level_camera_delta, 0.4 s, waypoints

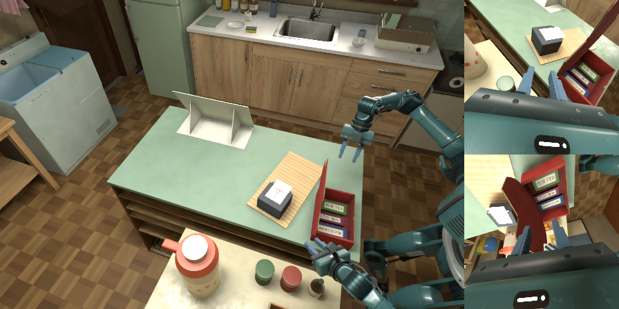R 450 793 708, -20 90 -38, 90 1 -44, 42. L 273 897 400, -31 52 80, 93 1 36, 30. Base. Camera 1945, 0 74 67, 100 1 0

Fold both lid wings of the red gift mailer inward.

R438447444508487497507 L487500534505497503500 B500500500
